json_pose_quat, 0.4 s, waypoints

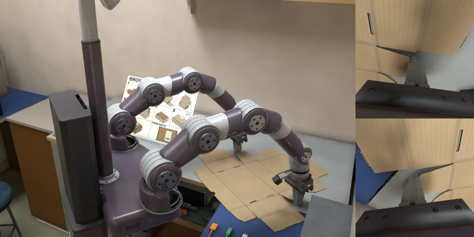R 593 -242 18, 15 0 -99, 0 100 0, 0. L 595 149 18, 13 0 -99, 1 100 1, 0. Camera -271 -989 874, 40 81 -44, 90 -44 -1
{"right": {"position": [0.593, -0.242, 0.018], "rotation": [0.073, 0.000, 0.997, -0.002], "gripper": 0.000}, "left": {"position": [0.595, 0.149, 0.018], "rotation": [0.065, 0.007, 0.998, 0.002], "gripper": 0.000}}

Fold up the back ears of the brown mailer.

{"right": {"position": [0.593, -0.218, 0.050], "rotation": [0.074, 0.000, 0.997, -0.003], "gripper": 0.005}, "left": {"position": [0.594, 0.126, 0.049], "rotation": [0.066, 0.002, 0.998, 0.003]}}
